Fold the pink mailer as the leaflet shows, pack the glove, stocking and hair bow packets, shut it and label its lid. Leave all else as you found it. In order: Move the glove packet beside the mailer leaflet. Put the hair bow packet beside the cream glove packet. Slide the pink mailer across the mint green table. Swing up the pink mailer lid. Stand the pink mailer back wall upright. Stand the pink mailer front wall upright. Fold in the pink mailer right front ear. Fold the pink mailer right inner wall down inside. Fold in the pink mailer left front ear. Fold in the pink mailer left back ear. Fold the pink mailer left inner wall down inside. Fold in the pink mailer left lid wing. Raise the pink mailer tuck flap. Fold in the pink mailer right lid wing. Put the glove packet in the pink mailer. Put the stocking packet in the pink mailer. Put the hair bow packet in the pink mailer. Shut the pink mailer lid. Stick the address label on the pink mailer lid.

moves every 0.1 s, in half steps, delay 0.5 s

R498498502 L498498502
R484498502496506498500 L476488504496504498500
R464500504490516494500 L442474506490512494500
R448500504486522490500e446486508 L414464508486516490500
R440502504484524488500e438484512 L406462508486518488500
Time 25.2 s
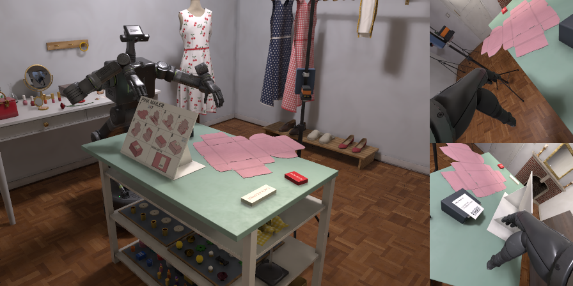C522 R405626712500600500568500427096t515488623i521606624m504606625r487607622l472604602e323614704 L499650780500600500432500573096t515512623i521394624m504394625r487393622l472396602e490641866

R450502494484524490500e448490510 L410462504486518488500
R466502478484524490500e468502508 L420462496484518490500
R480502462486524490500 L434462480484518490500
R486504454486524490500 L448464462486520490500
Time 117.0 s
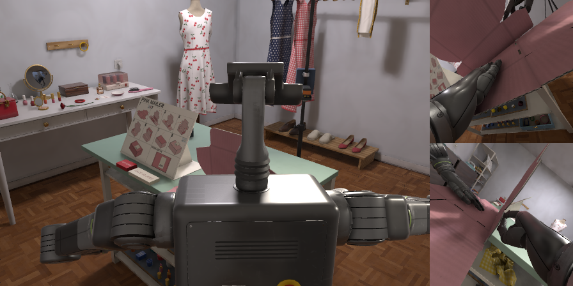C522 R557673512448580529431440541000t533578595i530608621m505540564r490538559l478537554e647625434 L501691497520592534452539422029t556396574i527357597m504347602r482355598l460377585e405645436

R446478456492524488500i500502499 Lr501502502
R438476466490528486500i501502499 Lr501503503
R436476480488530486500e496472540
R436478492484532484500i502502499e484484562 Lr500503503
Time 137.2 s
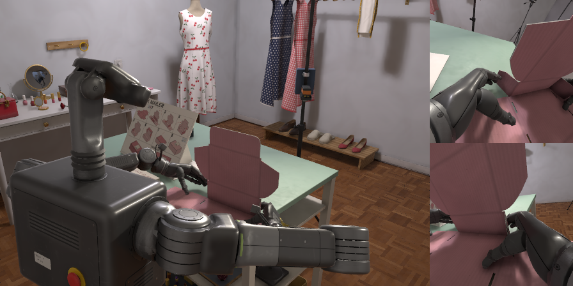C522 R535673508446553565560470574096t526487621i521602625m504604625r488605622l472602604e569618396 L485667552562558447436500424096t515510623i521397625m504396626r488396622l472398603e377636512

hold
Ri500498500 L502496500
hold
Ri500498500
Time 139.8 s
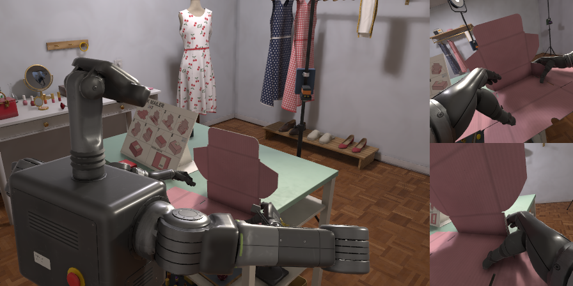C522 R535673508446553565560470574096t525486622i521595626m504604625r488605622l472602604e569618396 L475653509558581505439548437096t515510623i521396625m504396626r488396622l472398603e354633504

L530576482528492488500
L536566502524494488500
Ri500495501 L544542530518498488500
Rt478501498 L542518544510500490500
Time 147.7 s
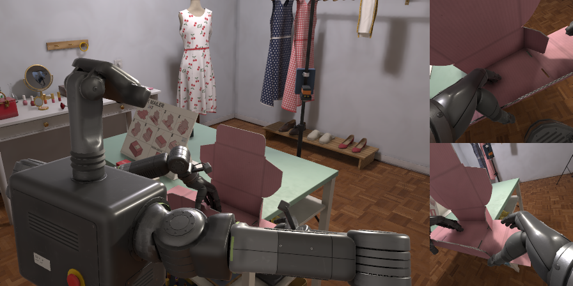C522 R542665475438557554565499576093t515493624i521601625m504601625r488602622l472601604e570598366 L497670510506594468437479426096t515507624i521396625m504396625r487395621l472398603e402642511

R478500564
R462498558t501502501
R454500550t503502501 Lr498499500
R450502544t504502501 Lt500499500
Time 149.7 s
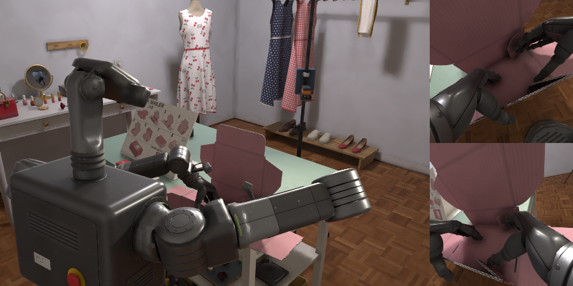C522 R523666504438557553565500576093t516493624i522600625m504601625r488601622l472600605e567593406 L497670510506595468437479425096t516508623i521396625m504395625r487394622l472398603e402641511

R510498494t499496499i499503499m500502500r500502500l500503499
R532498478i499503499 Lt499497500
R550498464i500503499 Lr499503502
R558496456
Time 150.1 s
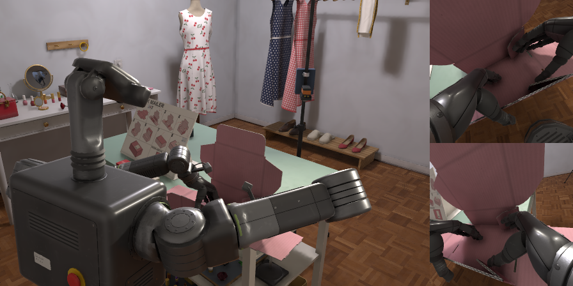C522 R523666504438557553565500576093t515493624i522601625m504601625r488601622l472600605e567593406 L497670510506594468437478425096t516509623i521396625m504395625r487394621l472398603e402641511

R560492454t500498499
R560488456t501500500i501500500
R564484456t501501501i500499501 Lr499503501
R566480454 Lm499499500
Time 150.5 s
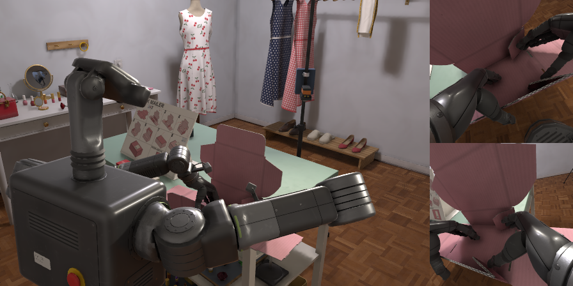C522 R527666501438557553565499576096t514490623i521603625m504603625r488603622l472602604e568594403 L497670510506594467437478425096t516508623i521396625m504396625r487394621l472398603e402641511

R558484460t500502501
R530492478 Lt500498501
R508498496 L494524498
Lt501498501m499499501
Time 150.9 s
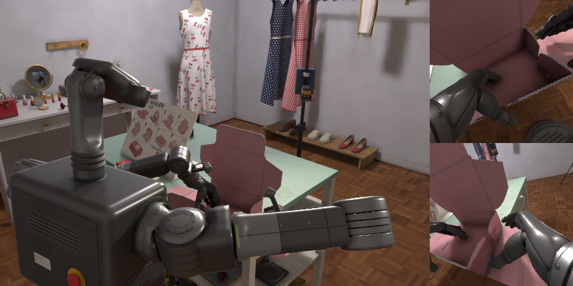C522 R539665491438557553565499576096t515489623i521605625m504603625r488603622l472602603e571596387 L497670510506595468437479425096t515507623i521396625m504395625r488395622l472398603e402641511

Lr499504501
Lm499500501
hold
hold
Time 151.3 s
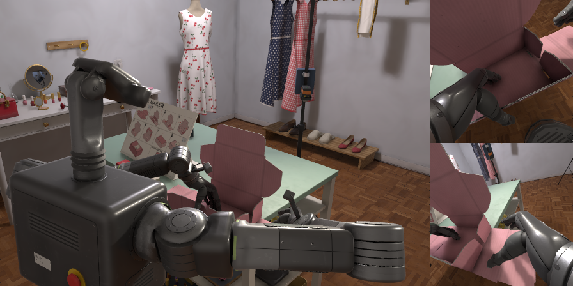C522 R549662485438557553565499576096t515491624i521602626m504603625r488603622l472602603e571600372 L497670510506595468437478425096t515508623i521396625m504395625r487395621l472398603e402641511

hold
Lm500499500
hold
hold
hold
Lm500500501
hold
hold
Lr500504502
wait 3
Lr499504501
Lt499499500
hold
hold
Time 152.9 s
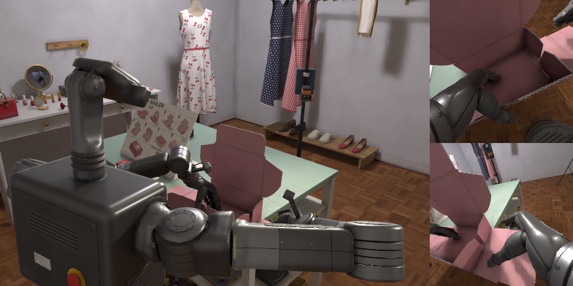C522 R549662485438557553565499576096t515491624i521602626m504603625r488603622l472602603e571600372 L497670510506595468437479425096t516507624i521396625m504396625r488395622l472398603e402641511

hold
hold
Lt500499500
hold
hold
Lr499503501
hold
Lm499499500
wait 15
Lm499500501
hold
hold
hold
hold
hold
hold
hold
Lm500500501
R502498494502496496500t500505500i500498500m500494500r500496500l500499501
R508496478508492484500t500511500i500492500m500489500r500490500l500495503 Lt501499501
R514498466512488476500t500512500i500492499m500488500r500489500l500493503
R514498466512490476500t500511500i500494499m500488500r500489500l500491504
R514498470510492480500t500506500i500493499m500495500r500489500l500492503
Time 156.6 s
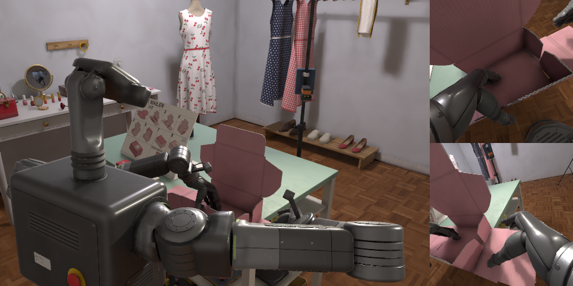C522 R549662485438557553565500576096t515491624i521602626m504603625r488603622l472602603e571600372 L497670510506594468437479425096t515508623i521396625m504396625r487395622l472398603e402641511

R510496476508492482500t500507500i500496500m500495500r500496500l500491502 Lt500497500
R510498476508492482500i500496500m500496500r500496500
R510496476510492482500t500503500i500495500 Lt499498500
R512496476510490484500t500512499i500493500m500497500
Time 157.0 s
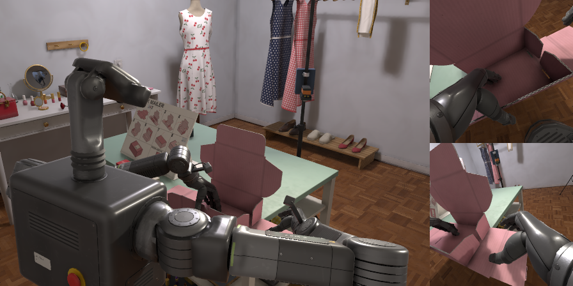C522 R551662480441561553559488580074t515503624i521592626m504591625r488593622l472596606e570605366 L497670510506594468437479425096t516509623i521396625m504396625r488395622l472398603e402641511

R512496476510490482500t500501500i500499500m500499500
R514498474510490480500t500498500i501500500 Lr499504500
R512498472512490478500
R512498472512490476500
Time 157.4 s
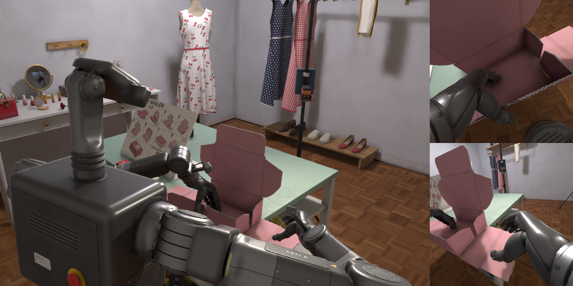C522 R554662474447565554552475582060t515510624i521587626m504584625r488585622l472586609e567612356 L497670510506594468437479425096t516507623i521396625m504396625r488395622l472398603e402641511

R508500472512490476500 Lm499500500r499501501
R504504474514488476500t500499500 Lr500500501
R500510470518490478500 Lm500500501r500499501
R498514466524492478500e446584456
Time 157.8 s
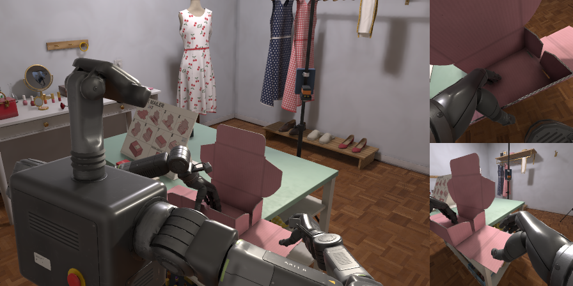C522 R557662468452568555543463583055t515513624i521583626m504583625r488584622l472586609e563616349 L497670510506594468437479425096t515508623i521396625m504396625r487397622l472398603e402641511

R492520464528494478500e428606456 Lr500498500
R488524464530494478500e416616464
R486524466530494478500e412612478 Lm499501501r500497500
R484526468530496478500e406606490
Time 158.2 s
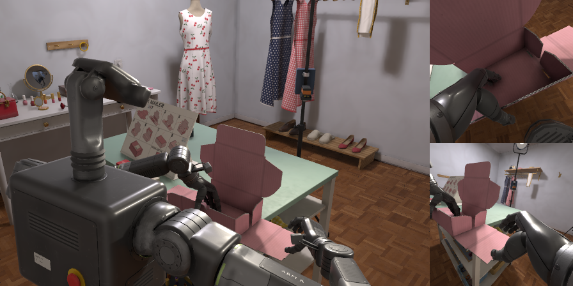C522 R558662463459570558529449581057t515511624i521583625m504583625r488584622l472586609e560619343 L497670510506594468437478425096t515508623i521396625m504395625r487398622l472398603e402641511

R482528470530494478500e404598504 Lm499502501
R482532472530494480500e408592518 Lr500497499
R486538478530494480500e416586534 Lm499503500r500496499
R490548486528496482500e424576546
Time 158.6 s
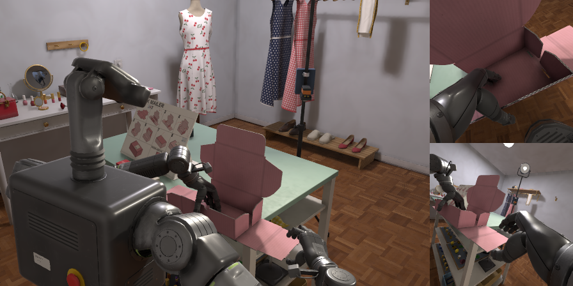C522 R557666455467563570516431570057t515511624i521583625m504583625r488584622l472586609e547638335 L497670510506594468437478425096t515507623i521396625m504394625r487397622l472398603e402641511

R492558500530502488500 Lr500496499
R494568510534506494500e432570578 Lm499503501r500495499
R494572518536508498500e440564592 Lm499503501
R494570526532508498500
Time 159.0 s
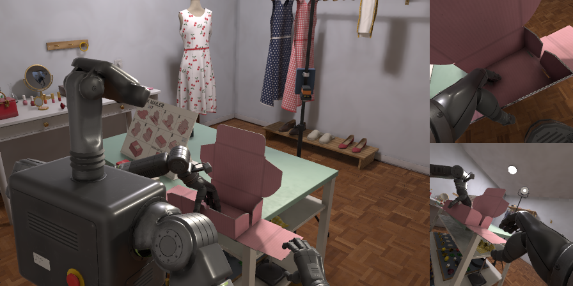C522 R554671449473551582502416554057t515511624i521583625m504583625r488584622l472586609e527658335 L497670510506595468437479425096t515507623i521396625m504394625r487397622l472398603e402641511

R490552542520506500500
R490532556508502500500 Lr500494499
R490514564 Lm499504501
R490502562
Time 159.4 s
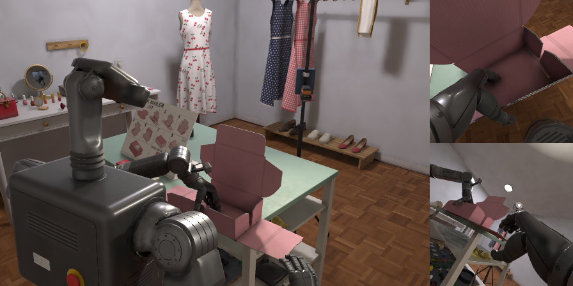C522 R553683449479533592496406533057t515511624i521583625m504583625r488584622l472586609e512673347 L497670510506594468438478425096t515507623i521396625m504395625r487397622l472398603e402641511

R492498540 Lr500493499
R498498516
Lm498504502
hold
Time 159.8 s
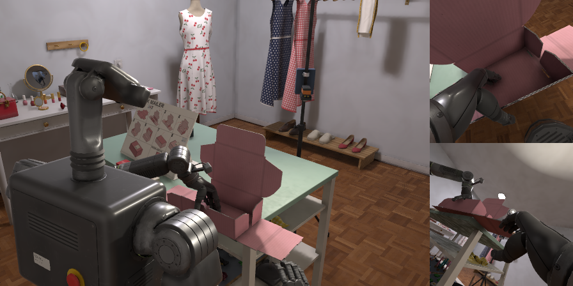C522 R551692457482520596496402520057t515511624i521583625m504583625r488584622l472586609e507681363 L497670510506594468437478425096t515507623i521396625m504395625r487397622l472398603e402641511

Lr500492499
Lm499503501
Lr499497499
R502482506498496500500 Lm500502501r499498499
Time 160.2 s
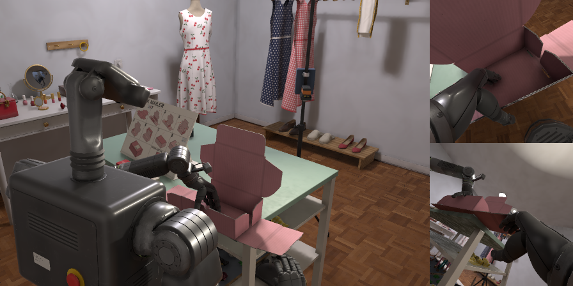C522 R549692464482521596496402520057t515511624i521583625m504583625r488584622l472586609e507682369 L497670510506594468438478425096t515507623i521396625m504396625r488396622l472398603e402641511

R506450510494490498500 Lr499499499
R506426514488484496500e546482472
R504422516484478494500 Lm500501501r499500499
R500426518482474494500m500501500 Lr499500500
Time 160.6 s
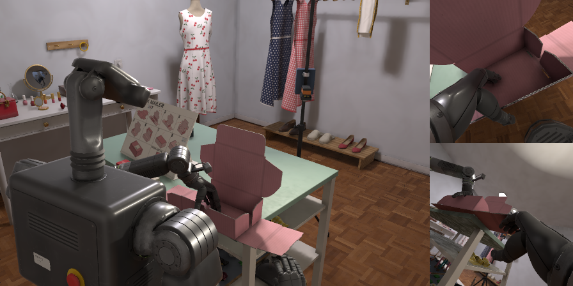C522 R549692464482521596496402521057t515511624i521583625m504583625r488584622l472586609e507682368 L497670510506594468437479425096t515507623i521396625m503397626r488392622l472398603e402641511

R498430520480472492500 Lt500498501r499501500
R496438526480470492500 Lr499502501
R494444538480470490500 Lm500500501
R490452548480470490500 Lr499503501
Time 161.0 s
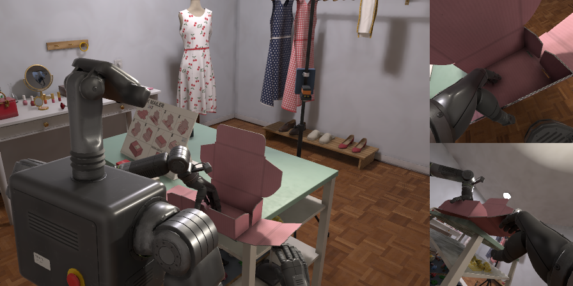C522 R550682466474527593492404526057t515511624i521583625m504582625r488584622l472586609e512680366 L497670510506594468437478425096t515508623i521396625m503397625r488392621l472398603e402641511

R486456558480468488500m501502500e580456556 Lm501499501
R484462564482470488500e570456570 Lr499504501
R482468566486472490500i499500500
R476480564492474494500 Lm501498501r499505501
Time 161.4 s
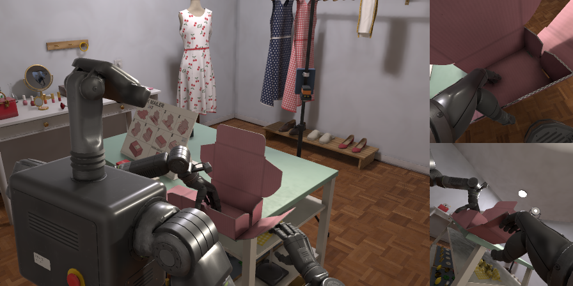C522 R549669469458541581481409536057t515511624i521583625m504582625r488584622l472586609e527673364 L497670510506594467437478425096t515508623i521396625m503397625r488392621l472398603e402641511

R470490564498476498500
R466494560502480502500i500501500m499500500 Lm501497501r499505501
R466494556502486500500m499499500 Lr499504502
R466490548498492498500 Lm501496501
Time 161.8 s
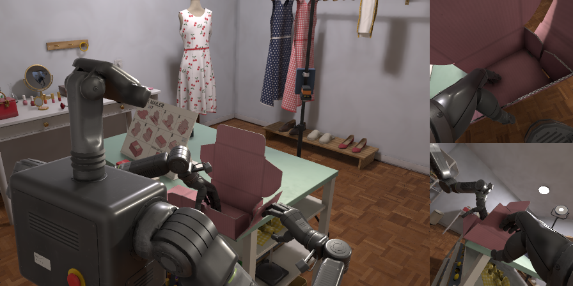C522 R546661480446554565465416541057t515511624i521583625m505583625r488584622l472586609e543665375 L497670510506594467437478425096t515508624i521396625m504397625r488393621l472398603e402641511

R468488538496498496500i500502500
R468488534494500492500 Lt500499500m501495500
R472492528488502486500i500504500
R478496522482502478500m500502501
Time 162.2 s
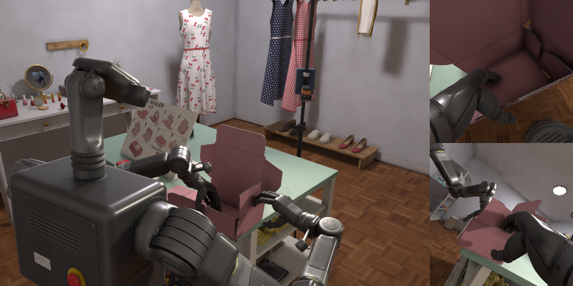C522 R539659492437555554458417536057t515511624i521582625m504584625r488584622l472586609e546661392 L497670510506594468437478425096t516507624i521396625m504398625r488395621l472398603e402641511

R482502516478500474500i500499500e528468504 Lm501494500
R486504512478500472500i500499500m500502501 Lr498504501
R488506510480504470500 Lm500493499
R490506508486508468500m500501501
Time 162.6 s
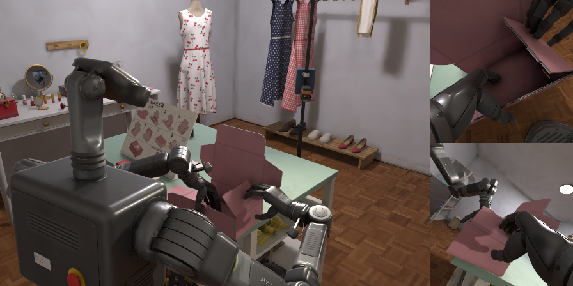C522 R533656499438559551454419537056t515511624i521583625m504582624r488584622l472586609e545660400 L497670510506595468438478425095t516507624i521396625m504398626r488395622l472398603e402641511

R488506506494510464500
R488508504500512464500 Lt499499500m501492499
R488510502502514464500
R490510502502512464500m500499500
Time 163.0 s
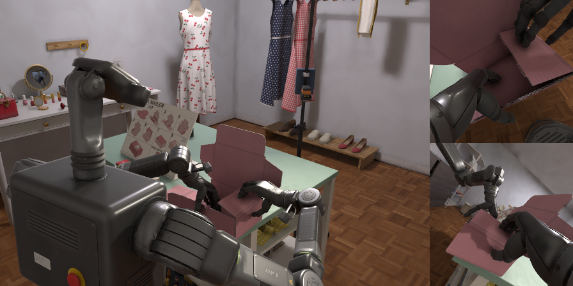C522 R531657502450576541441435548057t515511624i521583625m504583625r488584622l472586609e550654401 L497670510506595468437478425095t516507624i521396625m504398626r488395622l472398603e402641511

R490510502504512464500 Lt499500500
R490510504508510464500m500499499 Lm499494500
R492512502508510464500 Lm499495500
R492512502508508464500
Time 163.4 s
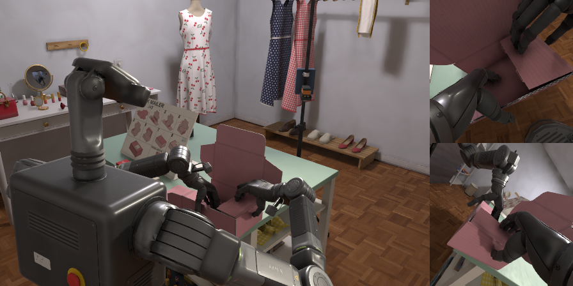C522 R529659503474587541431453556058t515510624i521583625m504584626r488584622l472586609e554651400 L497670510506594468437478425095t516506624i521396625m505396625r487395621l472398603e402641511

R492514502510508464500t500501500
R494512502508506470500i500499500
Lr500505501
Lm499496500
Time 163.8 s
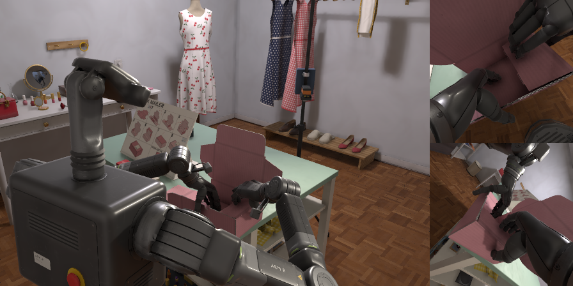C522 R528661503500589546426469560058t515510624i521583625m504583625r488584622l472586609e556649396 L497670510506594468437478425096t515506624i521396625m505395625r487395621l472398603e402641511

Lt501500500
Lr500505502
Lm498496500
R502504502496500498500m500496500r500496500l500494500
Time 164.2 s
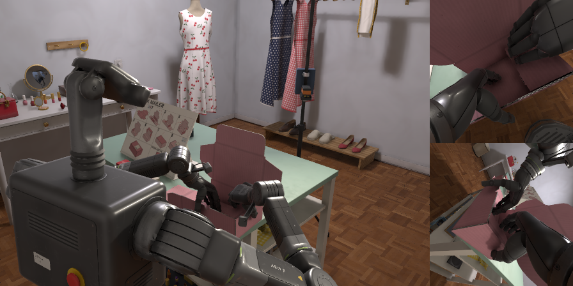C522 R528663503522583551424482562058t515510624i521583625m504583625r488584622l472586609e556649395 L497670510506594468437479425096t515506624i521396625m505395625r487395621l472398603e402641511

R504508500488500496500m500495500r500495500 Lm498497500
R504512500480500494500m500495500r500495500l500494500
R506514500478500494500m500495500r500495500l500494500 Lt499500500
R506514498478500492500m500495500r500494500l500494500 Lr500504501
R506516498478500492500t500505500i500497500m500499500r500497500l500499500
R506516498478500492500t501508500i500496500 Lm498498500
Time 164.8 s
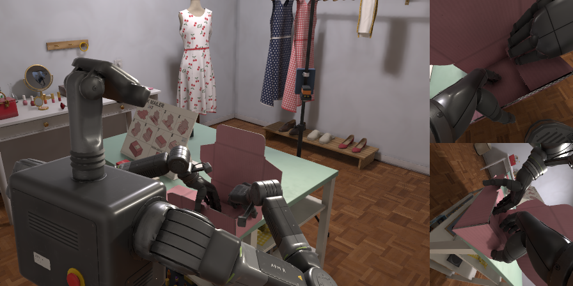C522 R528663503523584549424484563057t515510624i521583625m504581625r488581622l472582609e556649395 L497670510506594468437479425096t516506624i521396625m505395625r487395622l472398603e402641511

R506516498478500492500
R506514498478502492500t500507500i500495500m500497500r500499499l500499500 Lm497498500
R506514498476502492500t500505499i500495500m500496500r500497499l500497500
R504512498480500494500t500505499i500495500m500495500r500496500l500496500
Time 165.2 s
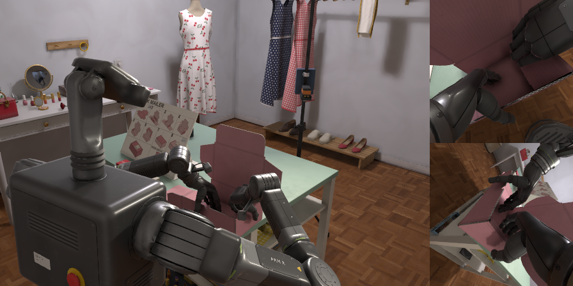C522 R529666502527589537423497564053t515511624i521583625m504576625r488575622l472575609e556647400 L497670510506594468437479425096t516507624i521396625m505395625r487396622l472398603e402641511

Rt500504500i500495500m500495500r500496500l500496500
Rt500503500r500496500l500497500 Lm497498500
R502500500t500503500i501496500m500496500r500497500l500497500 Lr501503501
Rt500503499i501496499m500496499r500497500l500496500
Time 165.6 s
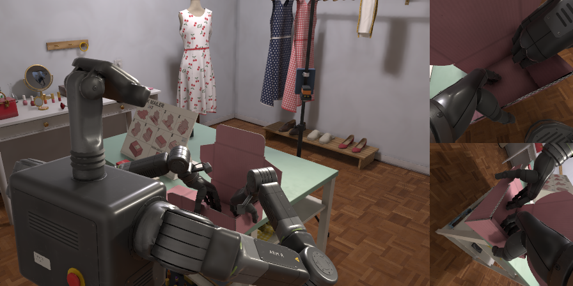C522 R530669501532592522424511564041t515520624i520578625m504575625r488574621l472576609e556644406 L497670510506594468437479425096t516507624i521396625m504395625r487396622l472398603e402641511

Rt500503499i500496499m500496499r500497500 Lm497499500
Rt500503500i500496500m500496500l501497500
R502498498506500506500
R504498498512500510500t500502500r500499500 Lt499499500r501502501
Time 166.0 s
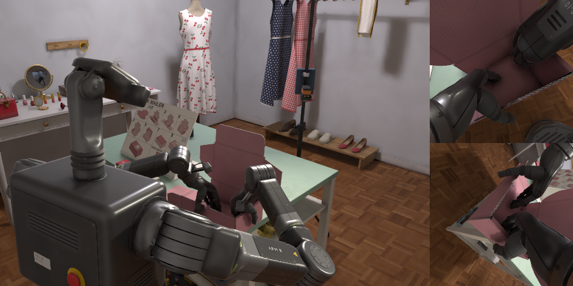C522 R531671501534593516424517563032t516525624i520574625m504571625r488569621l472571609e556643410 L497670510506594468437479425096t516507624i521396625m504395625r487396622l472398603e402641511

R504498496514500512500t500505499i500495499m501495499r500497500l500498500
R504498496512500514500t500506499i500494499m501494498
R504498498512500514500t500507499i500494499m500493498l500498500 Lm498500501
R504498498512500514500t501508498i500494499
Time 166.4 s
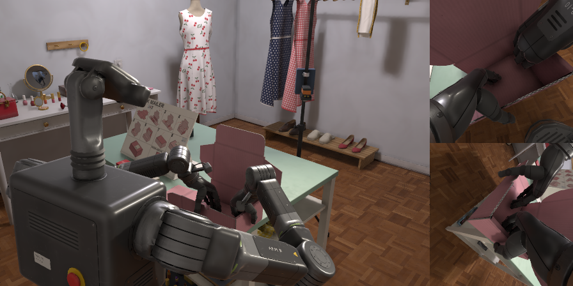C522 R531671501534593517424516563027t516528623i521571625m504569626r488565621l472567609e556643409 L497670510506594468437479425096t516507624i521396625m504395625r487396622l472398603e402641511

R504498496514500512500t501509498i500494499m500494498r500498499l500498500
R504498498514500512500t501510497i499493499m500493498 Lm498501501
R504498498514500514500t501511497r500497499 Lr500501501
R504498498514502514500t502513497i499492498m500492498l500499500
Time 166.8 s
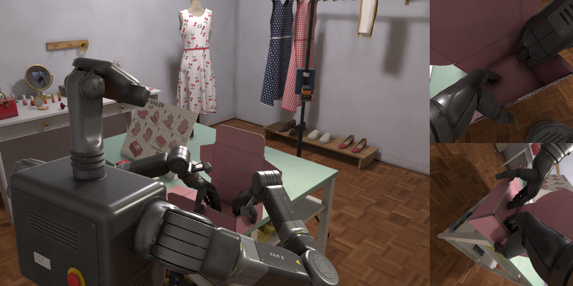C522 R531671500525594525423504563024t515529623i521569625m504567626r488564622l473565609e556645404 L497670510506594468437479425096t515506624i521396625m504395625r488396622l472398603e402641511

R504498498514502514500t502514496i500492498
R504498498510500506500t502515496i500491498m501491497r500496499l500499500
R502500500502500490500t502517495m501490497
R500500500494502476500t503518494i500490497m501490496 Lm498502501
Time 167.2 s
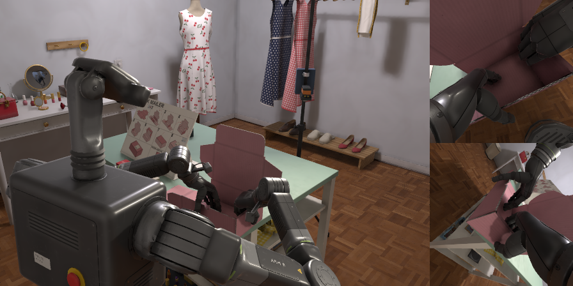C522 R531671500517593533423491563021t515530623i521567625m504566626r488564622l473563609e556647399 L497670510506594468437479425096t515506624i521396625m504395625r488396622l472398603e402641511

R498502500490504470500
R498502500492502474500t502519494i499488497m500488496r501495498l500499500 Lt500499500
R500502500494502484500t502521493i499488497 Lt500499500r500500501
Rt501522492i499487497r500497499 Lt500500501r500500501
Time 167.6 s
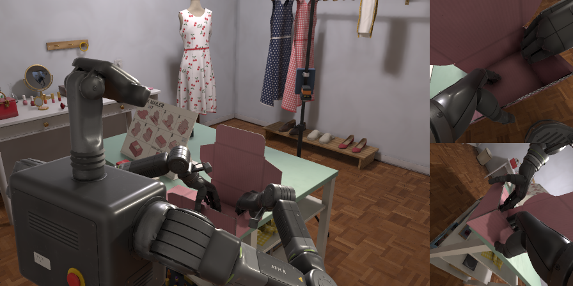C522 R531670500511591540424482562020t515531623i521566625m504566626r487565622l472563609e556649394 L497670510506595468437479425096t515506624i521396625m504395625r488396622l472398603e402641511

Rt502524491m501489496r500498500l500499500 Lt500501500r500499500
Rt502525490i500487496 Lm499503500r500500499
Rt501522492i500488497m501490496 Lt500498500
R502504502490502496500t500509497i500495499m500496498r500499500
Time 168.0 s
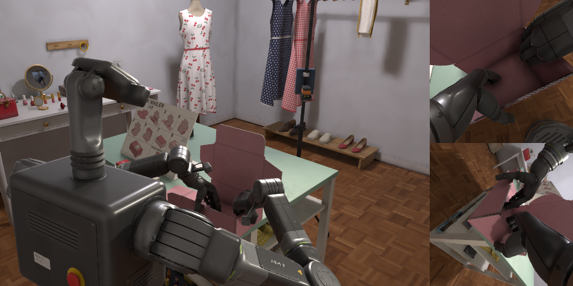C522 R531670500527589536422498563019t516531624i521566625m504565626r488562621l473561609e556647398 L497670510506594468437479425096t516506624i521396625m504395625r488396622l472398603e402641511

R500504504478502492500t500499500i500501500m499500500r500501500l500501500
R500504506470502490500t500499500i500501500m500501500l500502500 Lr499499500
R498506508470502490500t500499500i500502500m500502500r500503500l500503500 Lm499504502
R498504506478502494500t500499500i500502500m500502500r500503500l500503500 Lr499499501
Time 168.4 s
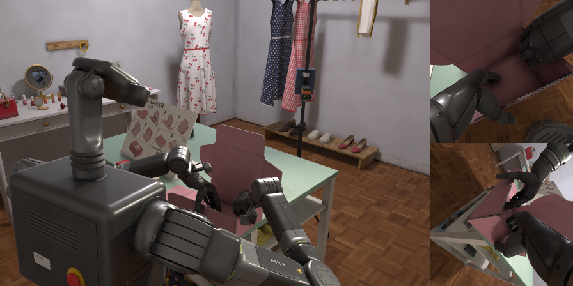C522 R531670500528589536423499563019t516531624i520566625m504564626r488562621l473560609e556647398 L497670510506594468437479425096t516508623i521396625m504395625r488396622l472398603e402641511

Rt500496500i500503500m500505500r500505500l500505500 Lt499500500
R500500500t499496500i500504500m500505500r500505500l500509500
Rm501504499r500504500
Ri501502500m501500499r500503500 Lm499504501
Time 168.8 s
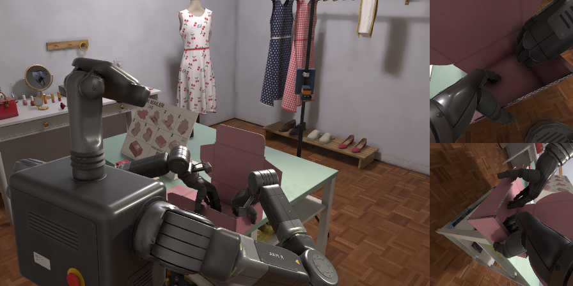C522 R531670501532592523423511563024t517529624i520568625m503566626r488563621l473562609e556645405 L497671510506594468437478425096t516506624i521396625m504395624r488396621l472398603e402641511

Rt499501500i501501500r500499500l500499500 Lt499499500
Rt499506500m500495500r500495500l500495500
Rt499505500m500499500
Rt500505500r500495500l500495500 Lm500505501r499498499
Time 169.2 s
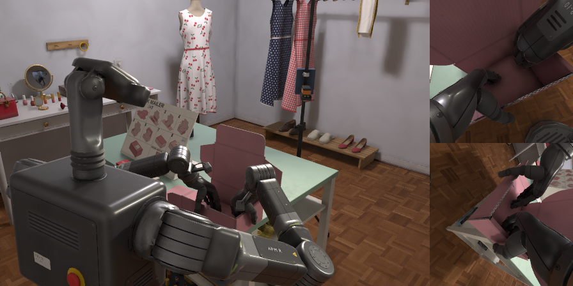C522 R531671501534593516424517563033t516525624i520573625m503571626r488568621l473570609e555643410 L497670510506595468437479425096t516507624i521396625m504395625r488396622l472398603e402641511

Rt501509498i500495499m500496499r500501500l500501500
Rt503526490i499485497m500490497r500501500
Rt505540480i499477494m500486495 Lr499497500
Rt505542477i499478493m500487495r500496499
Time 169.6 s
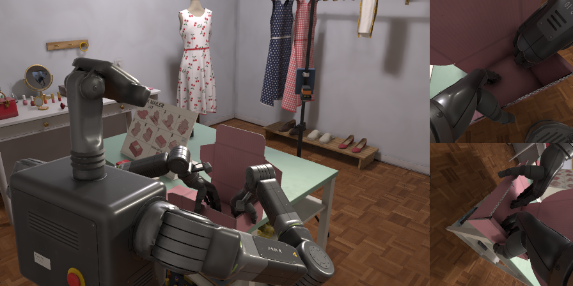C522 R531671501534593516424517563031t515527624i521575625m504571626r488567621l473569609e555643410 L497670510506595468437479425096t515506624i521396625m504395625r488396622l472398603e402641511

R496498502t505541477i499479493m500486495r500494498l500498500 Lm500505502
Rt506539478i500481493m501488496r500494498l500497500
Rt505532481i500485495m501490497l500496500 Lr500498500
R490496504504500504500t505533481r500498500l500496500 Lt501500500m500503501
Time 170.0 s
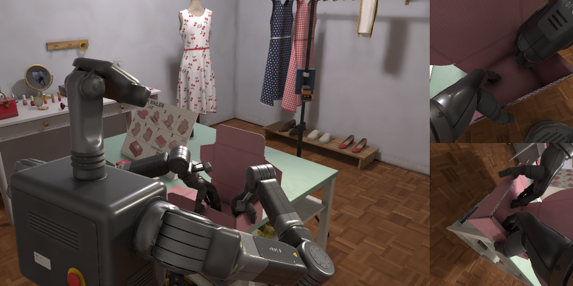C522 R531671501534593516424517563023t515531624i521570625m504568625r488566622l473568609e555643410 L497671511506594468437479425096t515506624i521396625m504395625r488396621l472398603e402641511

R490496504508500508500t505534480 Lm500502501
R492496502512498512500r500498500 Lr500498500
R494496502514498514500r501497499 Lt501500500r501498500
R494496502514498514500 Lm500501501
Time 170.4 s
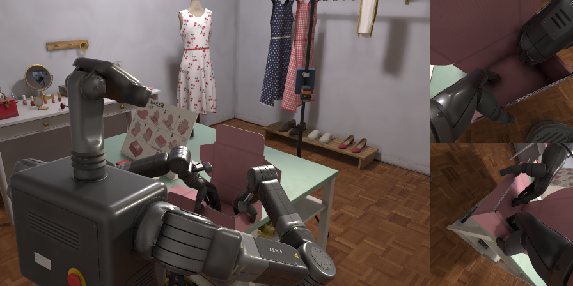C522 R533671500535593515424518563004t516541621i521560623m504560623r488560620l473566609e555643409 L497670511506595468438479425095t515506623i521396625m504397626r487395622l472398603e402641511

R492494502514500514500r501496499
R492494502514500514500
R494494502514500514500r500495498
R494494502514500514500r500494498 Lm500500501
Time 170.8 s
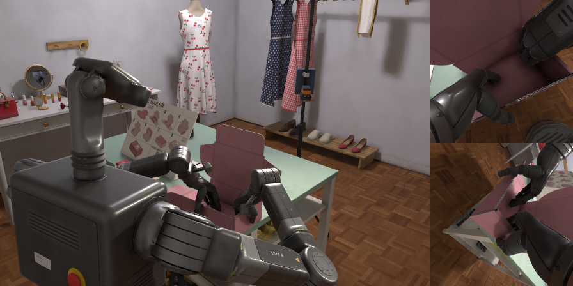C522 R533671500529593521423510564003t515541621i521560623m505560624r487560620l473563609e556644406 L497670511506595468438479425095t515506623i521396625m504397626r487395622l472398603e402641511

R494492502514500514500m500490495
R494492502516500514500t506533480r500493497l500498500 Lm500499500
R494492502516500514500r501492497
R494492504510500504500t506532481l500497499 Lr501499499
